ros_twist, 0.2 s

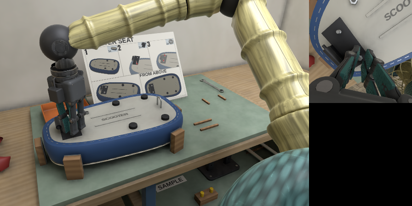R 662 -82 140, 1 0 -100, -97 -24 -1, 15. Camera 113 211 521, 57 -67 -47, -76 -65 0

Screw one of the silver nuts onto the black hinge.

twist: {linear: {x: 0.004, y: 0.011, z: -0.005}, angular: {x: 0.00, y: 0.00, z: 1.90}}
gripper: {position: 0.015}
